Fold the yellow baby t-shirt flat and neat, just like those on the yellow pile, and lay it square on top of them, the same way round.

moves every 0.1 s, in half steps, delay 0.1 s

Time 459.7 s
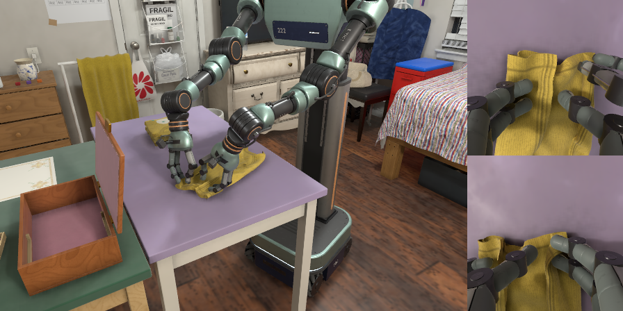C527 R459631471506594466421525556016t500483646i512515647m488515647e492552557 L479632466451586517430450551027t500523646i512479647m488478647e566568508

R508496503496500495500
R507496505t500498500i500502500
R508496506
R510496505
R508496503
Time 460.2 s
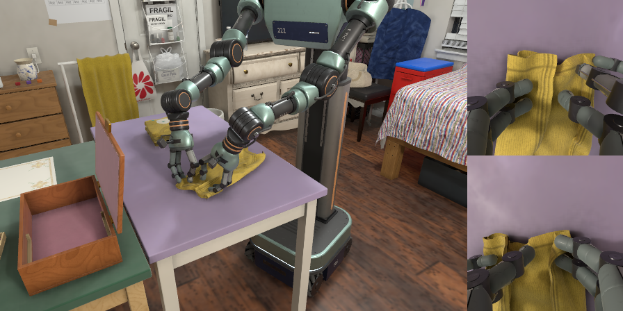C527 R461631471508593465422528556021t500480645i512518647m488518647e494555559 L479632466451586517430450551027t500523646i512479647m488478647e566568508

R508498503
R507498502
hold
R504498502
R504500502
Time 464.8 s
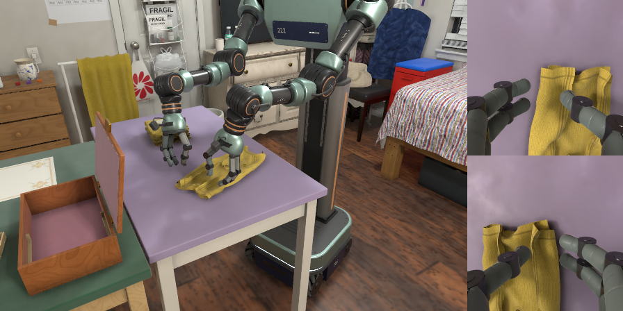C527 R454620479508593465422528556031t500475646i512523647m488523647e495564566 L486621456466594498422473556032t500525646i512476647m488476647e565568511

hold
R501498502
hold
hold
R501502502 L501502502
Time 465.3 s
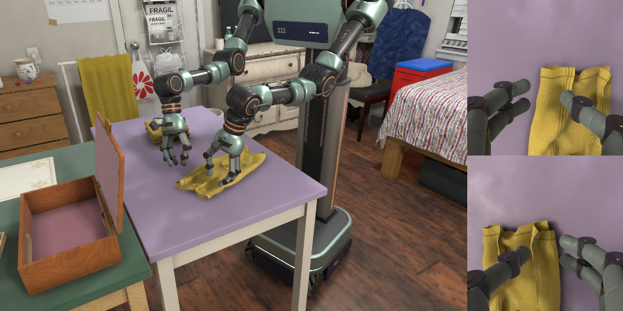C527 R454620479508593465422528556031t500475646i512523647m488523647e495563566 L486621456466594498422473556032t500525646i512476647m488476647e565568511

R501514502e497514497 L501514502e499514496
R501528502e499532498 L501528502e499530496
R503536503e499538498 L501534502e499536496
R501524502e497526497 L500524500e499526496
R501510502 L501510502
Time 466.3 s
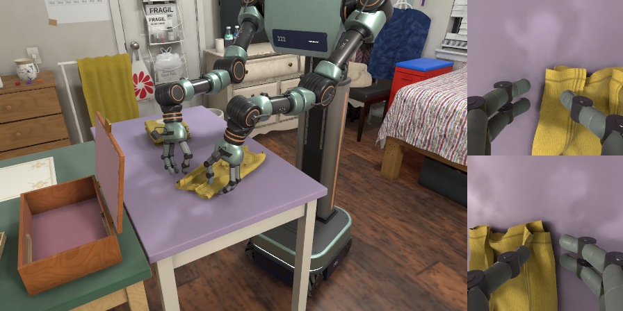C527 R454628479508593465422528556031t500475646i512523647m488523647e495571566 L486628456466594498422473556032t500525646i512476647m488476647e565576511

R504500502507498505500t500499500i500501500m500501500 L500500506498500491500
R506502500511498506500 L497502508498500489500
R506504500513498510500 L497504508498500486500
R507504499515498511500 L494504508498500483500
R507504499515498511500 L495504510497500481500t500501500i500499500m500499500
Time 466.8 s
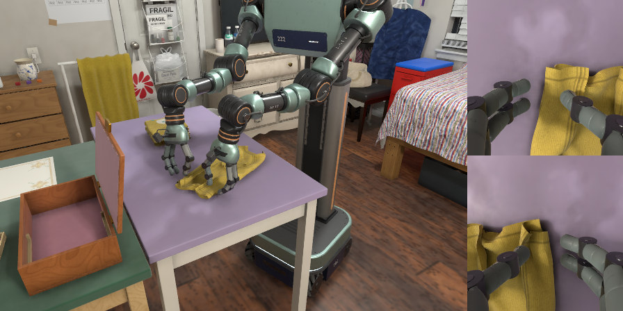C527 R455629479502597475419516557033t500475646i512524647m488524647e496567562 L485630458478597497419483557032t500525646i512476647m488476647e560571510

R507504499515498511500 L495504507496500480500
R506506500516498513500 L494506508496500480500
R506506500513498510500 L495506507497500484500
R507506499510500505500t500499500i500501500m500501500 L500506506498500491500m500499500
R506506500 L500504506
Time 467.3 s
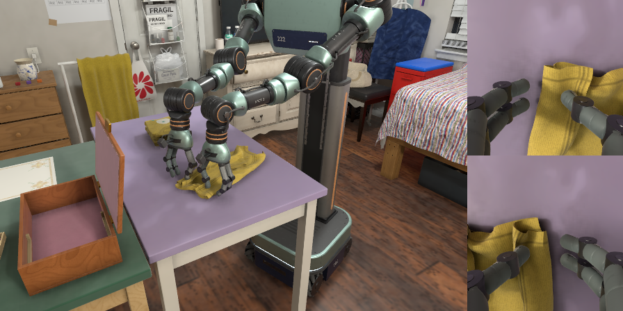C527 R456632478493599487418502557033t500474646i512524647m488524647e496559556 L484632459493600494418498557034t500526646i512475647m488475647e553560507

R507506502 L501506507
R505504503 L500504506
R505504503 L501504504
R504504502 L501502504
R504502502t500501500i500499500m500499500 L503504503t500499500i500502500m500501500
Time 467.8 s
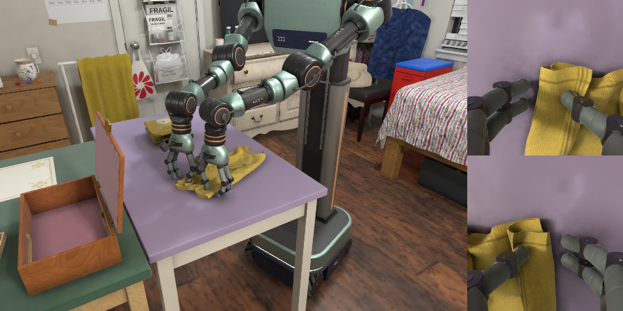C527 R457634477493599488418501557034t500474646i512525647m488525647e495556554 L483634459493600494418498557034t500526646i512475647m488475647e552559506

Rt500504499i500496499m500496499 L501500504i500501500m500502500
R505498503t500503500i500496500m500496500 Lt500497500i500503500m500504500
Rt500507498i500494498m500494498 L501498504t500494499i500505499m500504499
R505496503t500502500i500497500m500497500 Lt500497500i500504500m500503500
R505496503t500504499i500496499m500496499 L503498503499500498500t500495499i500505499m500504499
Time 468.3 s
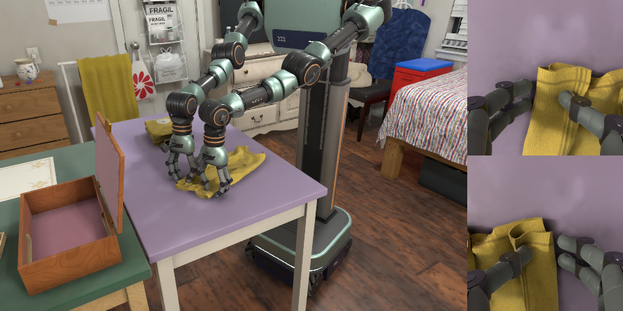C527 R457634477493599488418502557024t500479644i512520646m488520646e495555554 L482634460493600494418497557025t500521645i512480647m488478646e551557506

R505498503t500510497i500492498m500492498 L502498506t500489496i500509497m500509497
R504496502t500501500i500499500m500499500 Lt500499500i500502500m500501500
R505496503t500509497i500493498m500493498 L501498504t500490497i500508498m500507498
R505496503500500503500t500516494i500487496m500487496 Lt500484493i500514495m500513496
R505498503t500522489i500482493m500482493 L501496504499500498500t500478489i500519492m500518493
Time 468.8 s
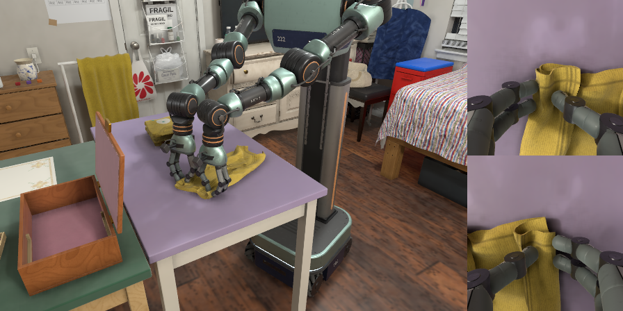C527 R458634477493599488418501557006t500489642i512512644m488512644e495555554 L481634460493600494418498557005t500510642i512489644m488487644e550555505

R505498503t500518491i500485494m500485494 Lt500482491i500516493m500516494
R505496503t500513494i500488496m500487496 L502494506i500513495m500512496
R505496503501498502500m500488495
R505496503t500513494m500487495 L502496506499500498500t500486493i500514494m500512495
R505496503501500502500t500515493i500487495m500486494 Lt500485493i500514494e486450483
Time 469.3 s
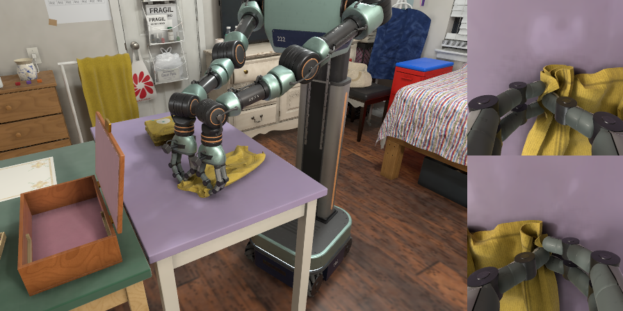C527 R458634476492599488417500556000t500496640i512505643m488507644e495554553 L481635460495600493418500557000t500506640i512493644m488493643e549551504

R505498503t500515492i500487494 L505496506499500498500t500485492i500515493e487452485
R505496503501500502500i500486494m500484493 Lt500484492m500513494
Rt500516491i500486493 L504496505i500516493
hold
Ri500486493m500484492 Lt500484491m500514494
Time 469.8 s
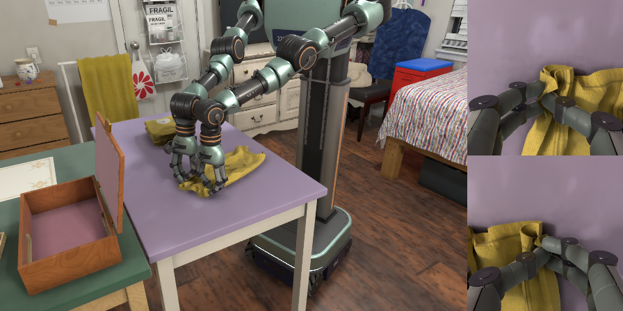C527 R459634476491599489417498556000t500496641i512505644m488507645e494549551 L481635461495600492418501557000t500505641i512492645m488493644e547546503

Rm500483492 Li500517492
Rt500517490i500485493 Lt500483490m500515493
hold
Li500517492
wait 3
R502496506499500498500 L501496502501500504500e514546517
R502496506496500495500i500485492 L503494503499500508500
R501494504493500492500m500483491 L511494504501500510500
R501492504493500492500 L508492503499500511500
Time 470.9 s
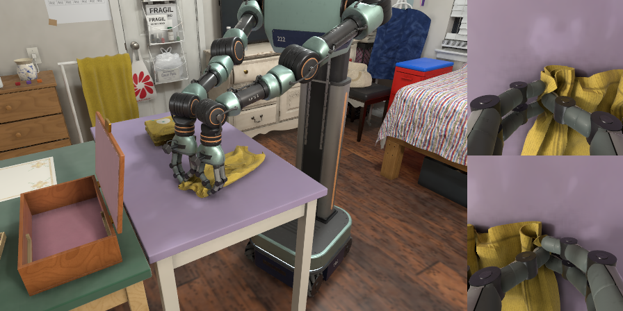C527 R459634476493599488418501557000t500496642i512504644m488507645e495554553 L480634461491599493418497557000t500505641i512493645m488493644e552560508

R503492503493500492500 L506492500500500513500
R502492506489498491500 L504492502502502514500
R502490509487496490500 L506490500503504516500
R503488510485496489500 L505488503504504517500
R504486507485496489500 L507486505504504517500
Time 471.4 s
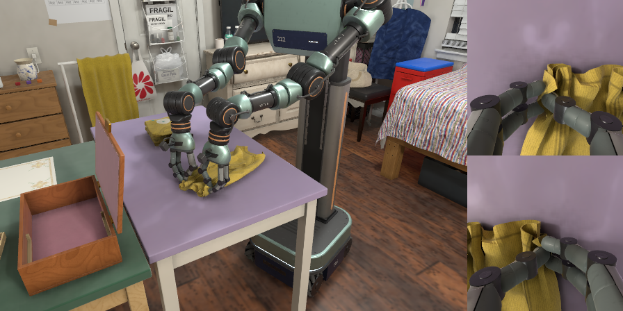C527 R459632476502598478417514554000t500496642i512504644m488507645e496563559 L481632461478597495420485558000t500505641i512493645m488493644e558570512

R504488507485496492500 L507488505504504517500
R501488507485494492500 L505490503503506519500
R502490509485494492500 L505488503502506517500
R504488507484494490500 L505488506503506516500i500517492
R504488507484494490500 L507488508504506517500
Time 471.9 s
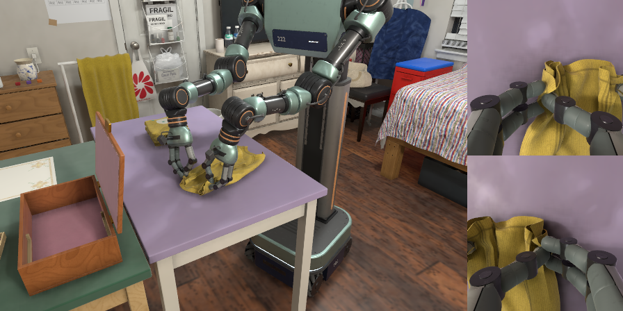C527 R459630477512593465416528547000t500496642i512504644m488507645e496571565 L482629462462593499426471561000t500505641i512493645m488494644e565578515

R502488509485494492500 L508488506503506519500
R504488507485492492500 L507488505502506517500
R504488507485492492500 L507488505502508517500
R503488510485492492500 L507488505502508517500
R503488510484492493500 L508488506500508518500
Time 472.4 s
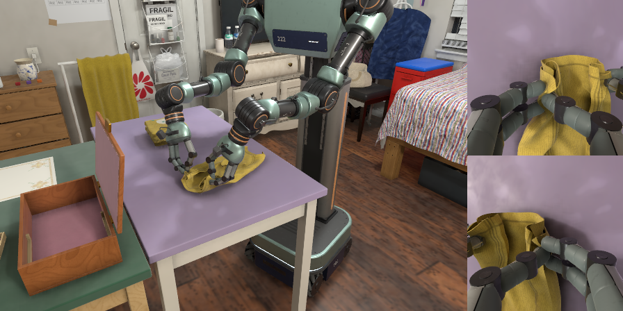C527 R460627478522586453416541536000t500496642i512504644m488507645e495576571 L483627463448585504436458565000t500505641i512493645m488494644e571583516

R503484510482490494500 L509486508499512520500
R508486512480486496500 L511486509496514520500
R508484512479486497500 L509484508496514520500
R508486512479486500500 L511486509494514521500
R506486513477484501500 L512486511491516521500
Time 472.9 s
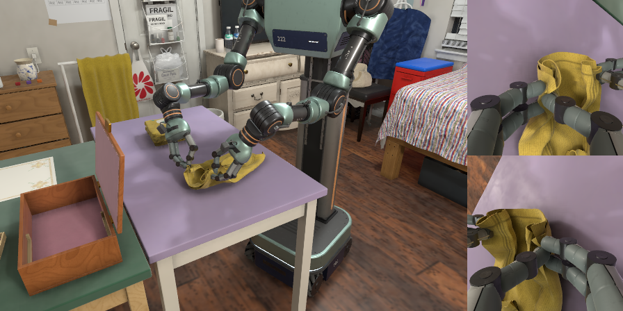C527 R461623481531575442415549519000t500496641i512504644m488507645e494580578 L485623465434575509453450572000t500505641i512493645m488494644e579588518

R507486515477484501500 L512486511491516521500
R507484515479484503500 L512486511490516519500
R509486516479484503500 L513486512489516520500
R510486515478484505500 L512486514487516519500
R510488515480484507500 L512488514486514517500
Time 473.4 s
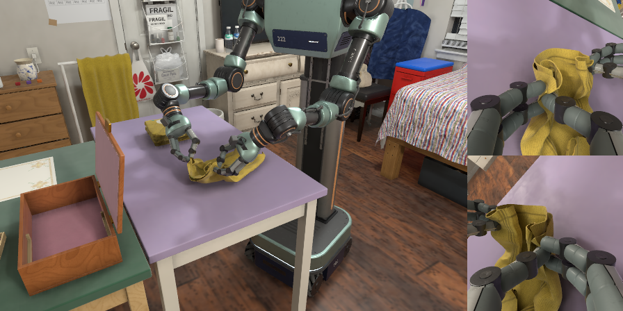C527 R463619484539563433413549496000t500496641i512503644m488507645e493584585 L488619468423562513474451583000t500505641i512493645m488494644e587591519

R509488513480484507500 L512488514486514517500
R510490515480486507500 L512490514486514515500
R510488515481486508500 L512490514485514513500
R510490515484486509500 L512490514485514513500
R513490515484486509500t500517490 L512490514486514512500
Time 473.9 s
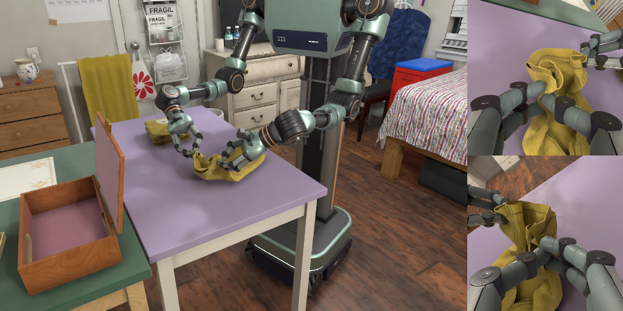C527 R466616488544553428411539475000t500496641i512503644m488507645e493587590 L490616471417553516492461592000t500505641i512493645m488494644e592594522

R513490515484486509500 L513490515486514512500
R512492516485486510500 L514490517486514512500
R513492518485486510500 L514492517486514512500
R514492517485484510500 L514494517484516512500
R513492518484484512500 L514492517484516512500
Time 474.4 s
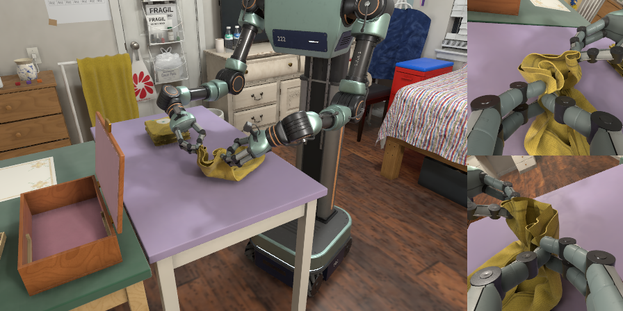C527 R469615492549547427413526458000t500497642i512503644m488507645e494589594 L494614475414546520508473596000t500505641i512493645m488494644e597595523

R513492518484484512500 L514492517485516510500
R516492518485484510500 L514492517485516510500
R516492518485484510500 L514492517484516512500
R514494520484484512500t500517490 L516492518482516510500
R514494520485482513500 L515494521482516510500
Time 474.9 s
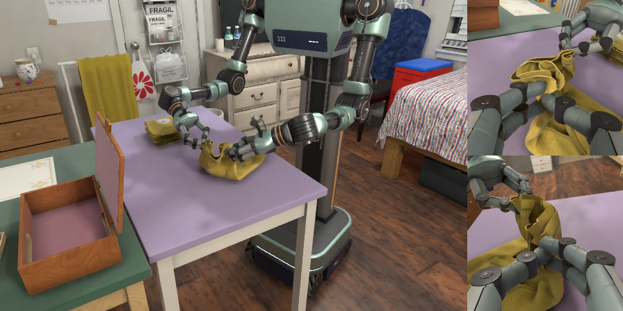C527 R473613496555542428419510443000t500497642i512503644m488507645e495590597 L497613480413541527525490596000t500505641i512493645m488494644e601596524

R515494521485482513500 L515496521482518510500
R515494521485482513500m500482491 L517494520482518510500
R516494518488484513500 L516494518484516509500
R509496511492490509500 L510496512490510503500
R504498505
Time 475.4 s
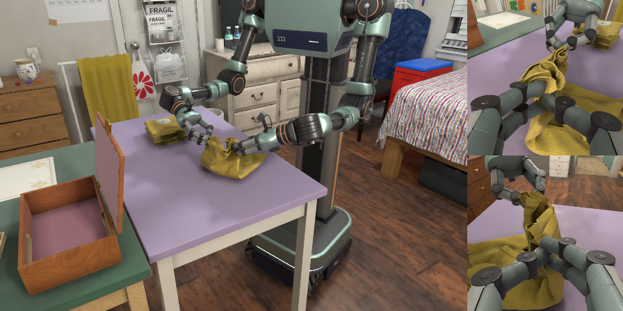C527 R477612501561540432428492431000t500497642i512503644m488507645e495591600 L501612485414538533539508592000t500505641i512493645m488494644e604597525

Rt500518489
hold
Ri500486493
hold
hold
R501500502
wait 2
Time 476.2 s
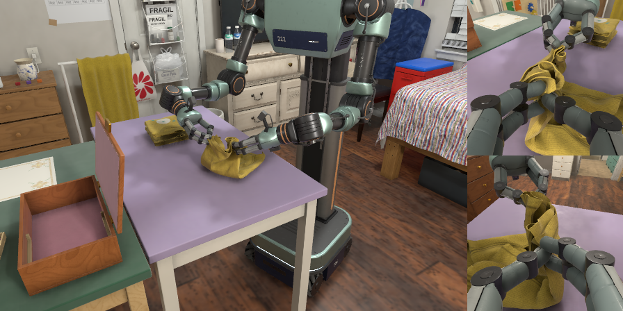C527 R477612502562540432429491430000t500497642i512503644m488507645e495591600 L501612485414539534540508591000t500505641i512493645m488494644e604597525

R503498503498498501500 L503498503498500501500
R505498509494494508500 L508498506491506505500
R507498515488488513500 L515498511482512507500
R508498519485484516500 L519498513478516508500
R507498520485484516500 L519498513479516510500
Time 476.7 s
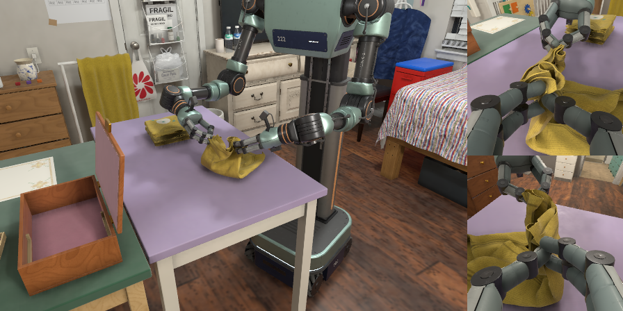C527 R478612504563540434434482427000t500497642i512503644m488507645e495591601 L503612487415539535545518588000t500505641i512493645m488494644e606597525

R508500519485486516500 L516500513481514508500
R511500519485486516500 L515502514481514508500
R511500519485484516500 L516500515479514510500
R511500519485484516500 L516500515479514510500
R513502518485486516500 L516500515478514508500
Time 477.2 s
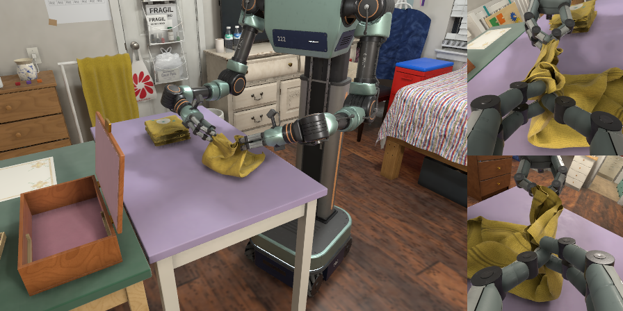C527 R480612509566540437449462422000t500497642i512502644m488507645e495592604 L507612490417539539553538576000t500505641i512493645m488494644e609597527

R513502518485486516500 L516502515478514508500
R513504518486486517500 L516504518478514508500
R513506518486486517500 L514506517480514507500
R513508518486486517500 L514508517480514507500
R511508519486486517500 L513508518478516505500
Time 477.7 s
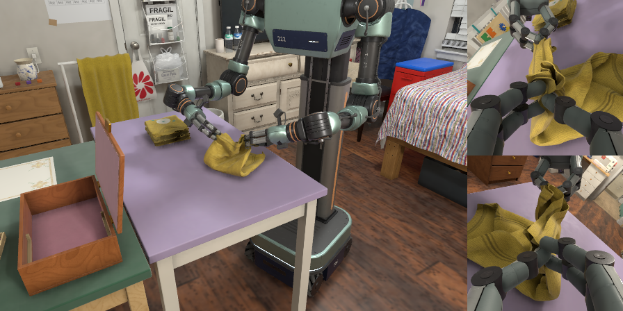C527 R483614513568542440467445423000t500497642i512502644m488506645e498594607 L511614494419541542559556559000t500505641i512493645m488494644e611598529

R513508518486484520500 L513510518478516505500
R513510518487484519500 L513510518477514507500
R513508515487486516500 L514510517480514507500
R513508515486486517500 L513508515480514507500
R513510515486484517500 L512508514480516507500
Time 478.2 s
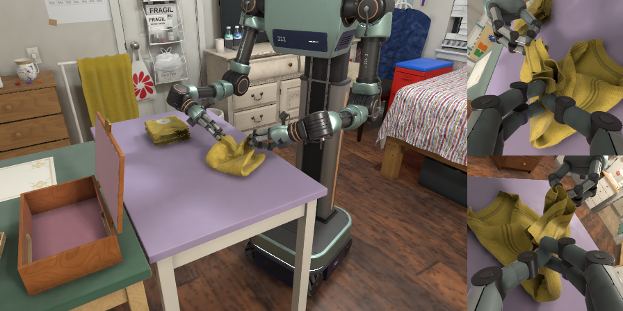C527 R486617518568547444488431428000t500497642i512502644m488506645e500595610 L515617499423545544562569537000t500505641i512493645m488494644e613598532

R512510516486484517500 L510510515480516507500
R510510515487484516500 L510512515480516507500i500517492
R510512515487482516500 L512512516480516507500
R510512512486482517500 L510512515480516507500
R510512512486484517500m500482491 L509510513480516507500
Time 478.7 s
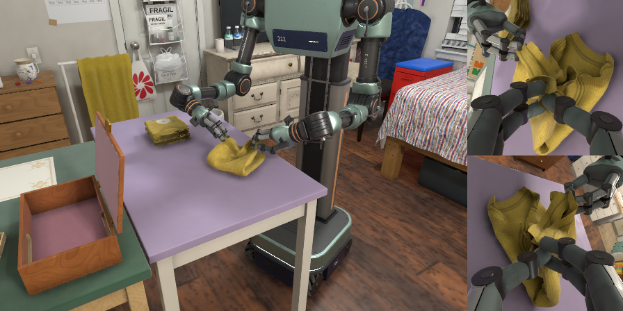C527 R489621522569551448510422438000t500497642i512502644m488506645e502595611 L518620503426549547561578513000t500505641i512493645m488494644e613598535

R512512514487484516500 L509510513481516506500
R510510512488484513500 L510512512481516506500
R508508509489486512500 L509510511484514506500
R508510509489488512500 L508510509484512506500
R508508509489490509500 L506508510487510506500
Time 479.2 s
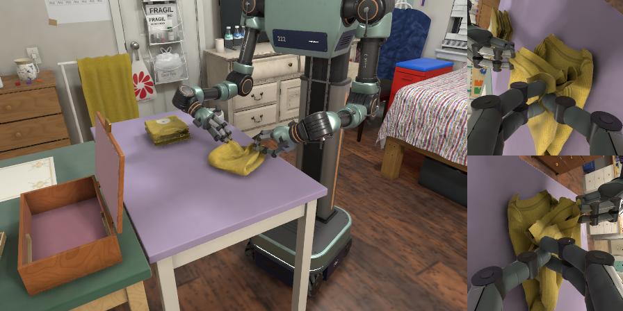C527 R491624525569554452529418450000t500497642i512502644m488506645e504596612 L520624506430553548556582491000t500505641i512493645m488494644e613599537

R507508508489492509500 L505508509490508506500
R505508509492492509500 L505508506490508506500
R505508506492492509500 L505508506488508505500
R505506506492494507500 L505506506490506503500
R505506506492494507500 L504506507491506505500
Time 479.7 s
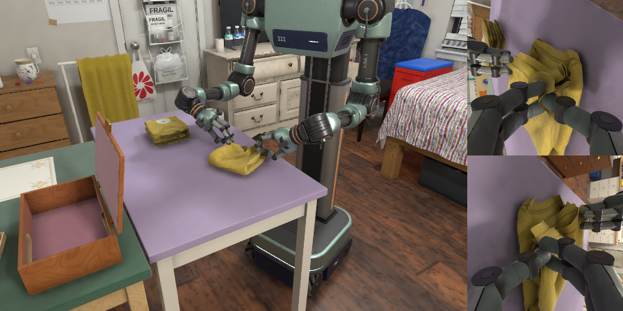C527 R493627526568556453540417460000t500497642i512502644m488506645e506597614 L521627507431555547551583478000t500505641i512493645m488494644e614599539

R502506506492494507500 L504506507494506505500
R503504503494496505500 L504504505495504504500
R503502503 L501502502496502501500
R503500503500498500500
L501498502
